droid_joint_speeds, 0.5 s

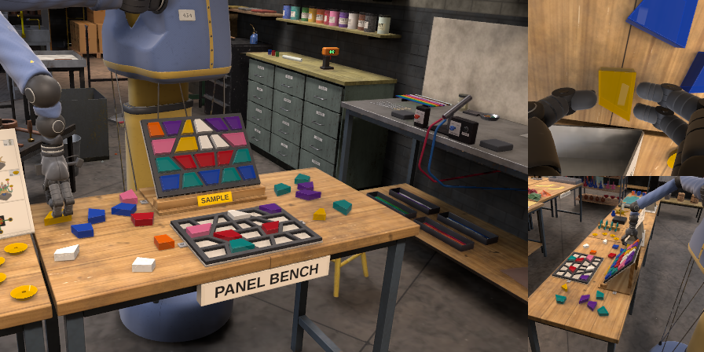R joints 65 90 -98 103 -57 -9 108, 463 -730 27, 2 -1 -100, 99 -12 2, 46, tips 0 -35 158, 15 34 160, -15 34 161. Torso joints 895. Base. Camera 1917 -1290 693, -68 65 -34, 68 74 6

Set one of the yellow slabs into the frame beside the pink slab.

[-0.01, -0.01, 0.00, -0.01, 0.02, 0.00, 0.00, 0.75, 0.000, 0.014, 0.000, 0.000, -0.014, -0.002, 0.000, -0.014, -0.002, 0.000, 0.000, 0.000, 0.000]
